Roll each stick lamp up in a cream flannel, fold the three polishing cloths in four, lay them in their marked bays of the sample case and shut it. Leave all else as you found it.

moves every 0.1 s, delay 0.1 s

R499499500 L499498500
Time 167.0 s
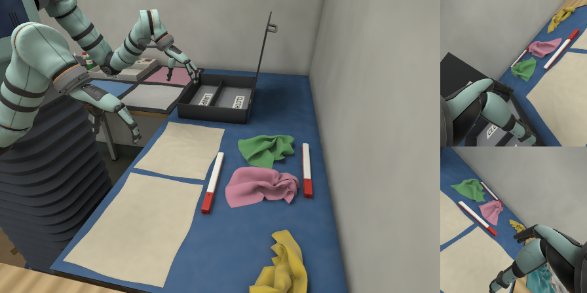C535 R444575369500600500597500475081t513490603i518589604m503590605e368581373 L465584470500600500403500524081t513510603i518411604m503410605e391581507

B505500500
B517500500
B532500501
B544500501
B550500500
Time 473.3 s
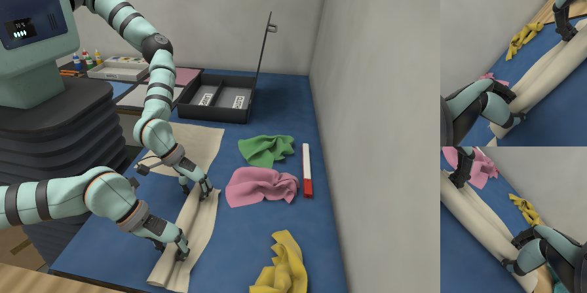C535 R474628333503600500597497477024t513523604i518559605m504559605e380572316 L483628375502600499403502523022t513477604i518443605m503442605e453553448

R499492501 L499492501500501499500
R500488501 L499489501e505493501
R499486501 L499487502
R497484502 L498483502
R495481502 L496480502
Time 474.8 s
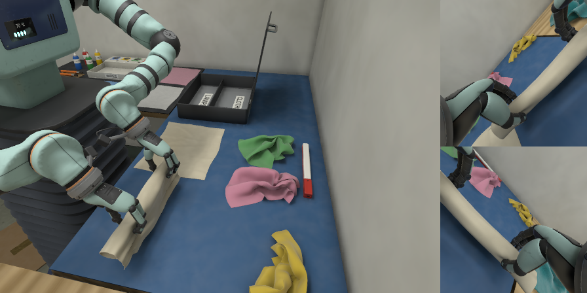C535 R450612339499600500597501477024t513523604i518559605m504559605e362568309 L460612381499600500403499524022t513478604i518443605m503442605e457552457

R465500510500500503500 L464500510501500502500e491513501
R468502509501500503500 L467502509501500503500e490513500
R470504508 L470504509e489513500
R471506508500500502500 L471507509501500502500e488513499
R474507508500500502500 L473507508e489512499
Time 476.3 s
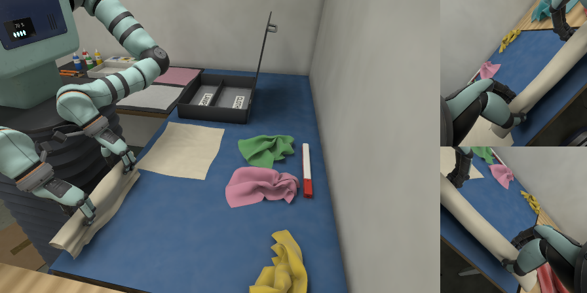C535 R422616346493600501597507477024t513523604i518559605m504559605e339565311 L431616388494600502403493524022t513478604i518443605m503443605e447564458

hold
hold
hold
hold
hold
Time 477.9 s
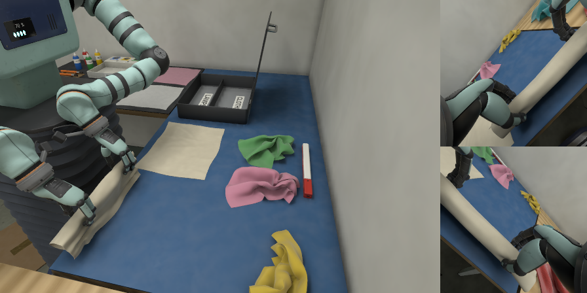C535 R422616346493600501597507477024t513523604i518559605m504559605e339565311 L431616388494600502403493524022t513478604i518443605m503443605e447564458

hold
hold
hold
hold
hold
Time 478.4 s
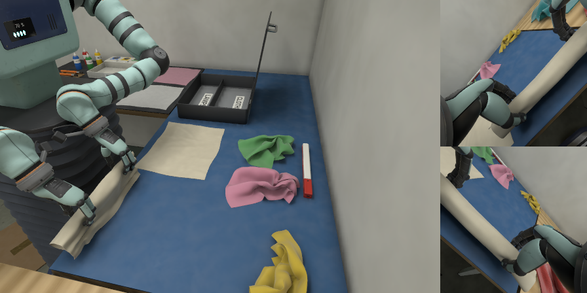C535 R422616346493600501597507477024t514523604i518559605m504559605e339565311 L431616388494600502403493524022t513478604i518443605m503443605e447564458

hold
hold
hold
hold
Li499510498
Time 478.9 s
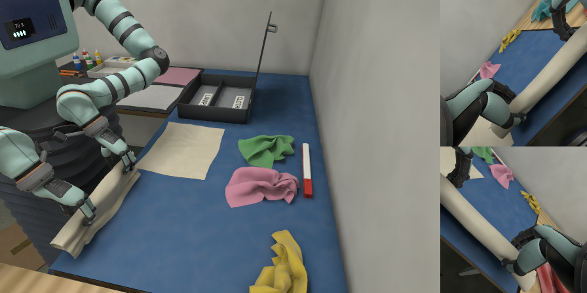C535 R422616346493600501597507477024t514523604i518559605m504559605e339565311 L431616388494600502403493524022t513478604i518443605m503443605e447564458

hold
hold
hold
Lm501505498
Lt501485496
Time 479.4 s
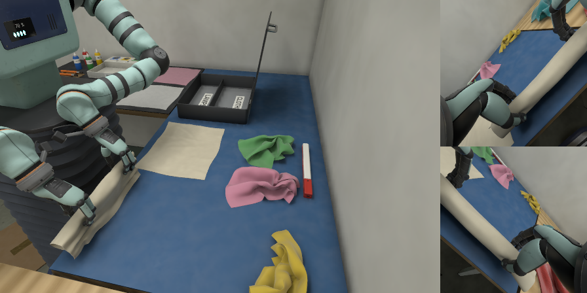C535 R422616346493600501597507477024t514523604i518559605m504559605e339565311 L431616388493600502403493524022t513478604i518443606m503443605e447564458

hold
hold
hold
hold
hold
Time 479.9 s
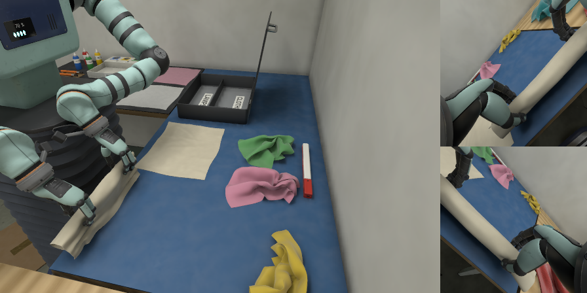C535 R422616346493600501597507477024t514523604i518559605m504559605e339565311 L431616388493600502403493524022t513478605i518444606m504443605e447564458

hold
hold
hold
hold
hold
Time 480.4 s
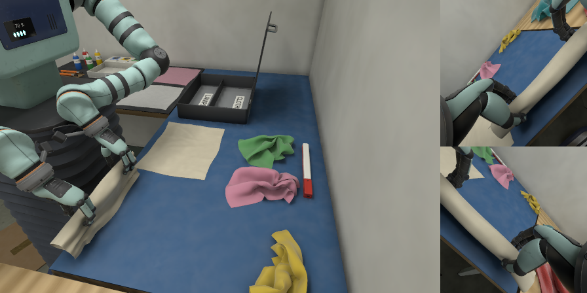C535 R422616346493600501597507477024t514523604i518559605m504559605e339565311 L431616388493600502403493523022t513478605i518444606m504443605e447564458

hold
R500505501500500499500 L500505501500499499500
R500512501500500498500 L501512501
R501514500500500498500 L501514501499500498500
R502513500499500498500 L502513501499500497500e494506502
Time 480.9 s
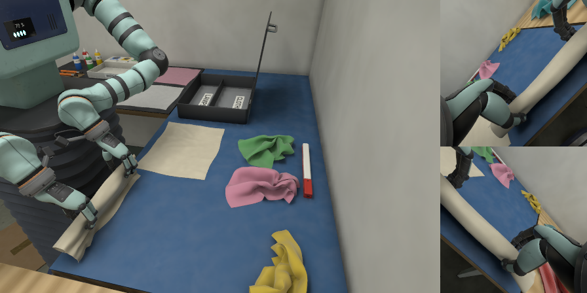C535 R422620346495600502597506477024t514523604i518559605m504559605e339565312 L431620388495600502403494523022t513478605i518444606m504443605e447565458

R504510500499500497500 L505510500e493507503
R506506499 L507506500499500498500e496505503
R508503499499500498500 L508504500499500497500
R510502498499500498500 L509503499
R510502498500500498500 L511502498499500498500
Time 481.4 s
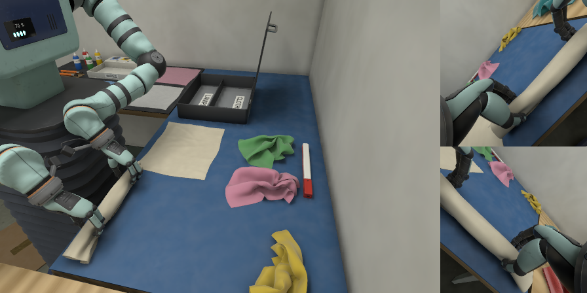C535 R426625345499600500597501477024t514523604i518559605m504559605e340567314 L435625387499600500403499523022t513478605i518444606m504443605e444567459

R510502498500500498500 L511502498499500498500
R510502498 L510502499
R510501498499500499500 L509501499500500498500
R508501498 L508501499
R506501499500500499500 L507501499
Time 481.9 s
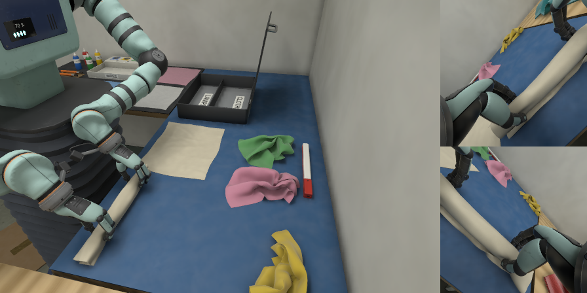C535 R432626344501600500597499477024t514523604i518559605m504559605e344569314 L441627386502600500403502523022t513478605i518444606m504443605e446565458

R504500500500500499500
hold
L500498501
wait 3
Rt500511498 Lt501486496m500504499
R500500501 L500499501499500499500t500492498i500504499m500501500
Rt500507499i499495499m500499500 Lt500503500i500496500m499495501
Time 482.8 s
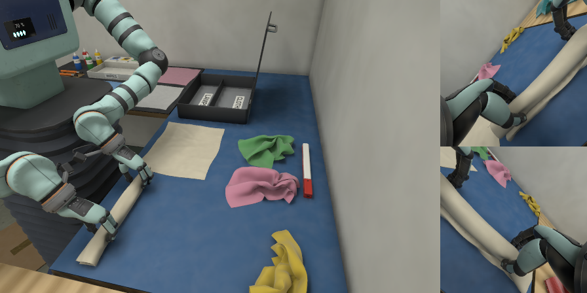C535 R433627343502600500597498477024t514522604i518558605m504559604e345570314 L442627385502600500403502522022t513478605i518444606m504443605e446565457

Rt499500500i499500500m500502500 Lt500502500i500498500m499498500
Rt500490501i500509501m500509501 Lt499508500i500492500m499492500
Rt500488500i500510500 L499498501t499511500i500490500m500491500
R500493501t500488500 L499493501t500509500i500492500m500492500
R500486501499500499500t500495500 L500486501t500505500e505495501
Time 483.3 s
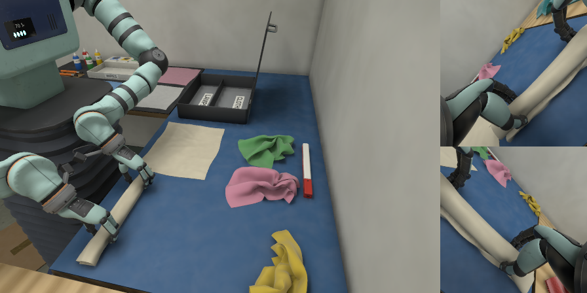C535 R433627343502600500597498477037t513515605i518564605m504565605e345570314 L442627385503600499403503522035t512484605i518436606m503436605e446565458

R500479501i500501500 L501479501m500499500
R501475501t500501500 L501475501
R501476500e504494492 L501476501
R501479500 L501480501
R500487501 L501488500
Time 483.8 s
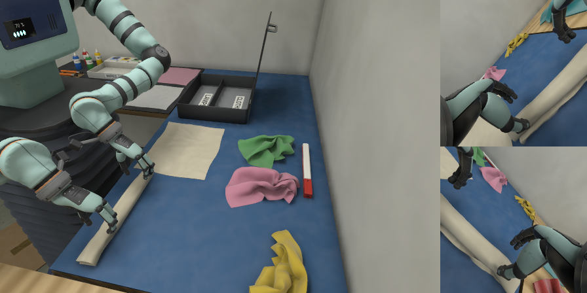C535 R434617343503600499597497477045t513511605i518568605m504567605e345568312 L443617385503600499403503523044t512489605i518433606m503432605e449563459

hold
hold
hold
R505496500 L508495506
R512492499 L517491510499500499500e513489511
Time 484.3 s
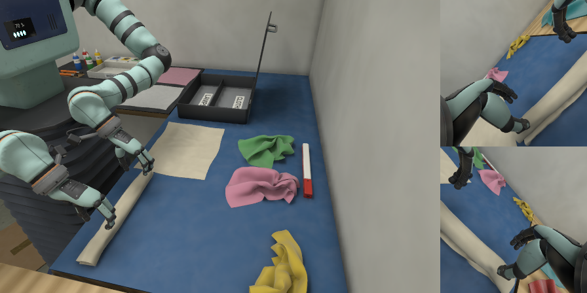C535 R434614343503600499597497477044t513511605i518568605m504568605e346567311 L444614385503600499403503523044t512489605i518433606m503432605e449563459

R516489499 L524489512e517485513
R518488499500501499500 L528488514500500499500e516484516
R520488499 L531487515500500499500e516484519
R520488499500500499500 L532487516500500498500e515482520
R519488499 L533490516500500498500e514483520
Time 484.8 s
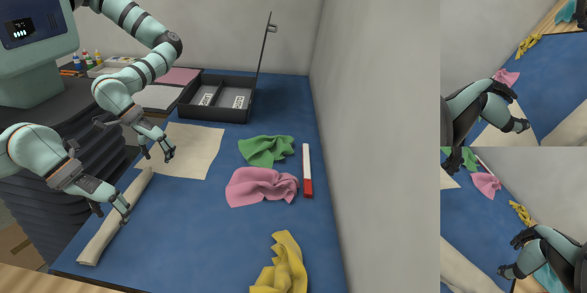C535 R444609342504600499597496477044t513511605i518568605m504568605e354569310 L459608392505600498403505522044t512489605i518433606m503432605e457555467

R519489499500500499500 L534492516e512483519
R519491500500500499500 L535496516499500498500e510484519
R519491501500500498500 L537498516
R519492502499500498500 L540499517500500498500
R520493503 L542499518
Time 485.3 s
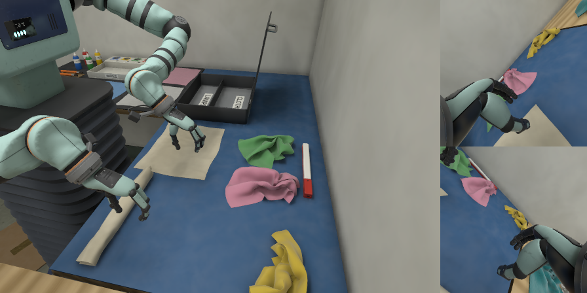C535 R455604341506600499597494477044t513511604i518568605m504568605e364569311 L479606401508600498403508523044t512489605i518433606m503432605e463546478

R520493503499500499500 L544500519499500498500e506485515
R520493503500500498500 L545500519499500498500e505485513
R519493504500500498500 L544499518499500498500e504488510
R518493504499500498500 L542499517499500498500e503491507
R516494504 L539500516499499498500e502493504
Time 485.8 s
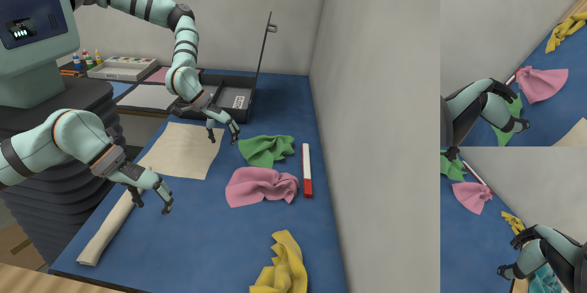C535 R467601343508600498597492477044t513511604i518568605m504568605e375570313 L504607410511599497403511523044t512489605i518433606m503432605e466538486

R515494504 L535499514
R512496503500500499500 L529499512500500498500
R509497503500500498500 L522499510
R505496502 L511498506
L503498502
